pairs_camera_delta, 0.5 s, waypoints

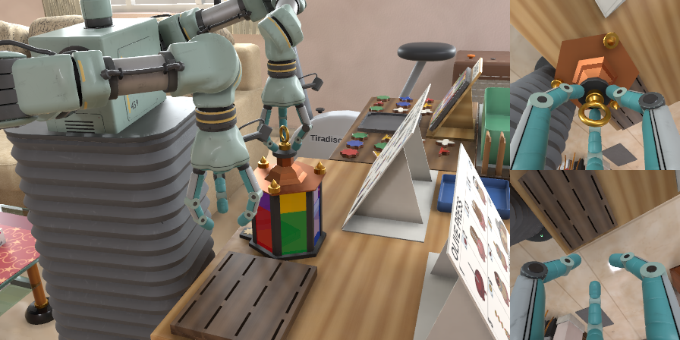R -49 71 831, 5 92 40, 15 39 -91, 44, tips 0 -30 147, 26 15 147, -26 15 147. L 65 -60 1138, 6 92 40, 87 15 -48, 36, tips 0 26 147, 22 -13 146, -22 -13 146. Base. Camera 1412, -6 -92 -40

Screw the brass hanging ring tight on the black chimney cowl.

R: position x=+0 y=+0 z=+0 grip=+1 thumb thumb_x=+0 thumb_y=+1 thumb_z=+0 index index_x=+0 index_y=+0 index_z=+0 middle middle_x=+0 middle_y=+0 middle_z=+0 | L: position x=+0 y=+2 z=+1 rotation rx=-4.2 ry=-70.5 rz=-30.5 grip=-9 thumb thumb_x=+0 thumb_y=-5 thumb_z=+0 index index_x=-4 index_y=+2 index_z=+0 middle middle_x=+4 middle_y=+2 middle_z=+0 | base forward=+0 left=+0 turn_left=+0.0
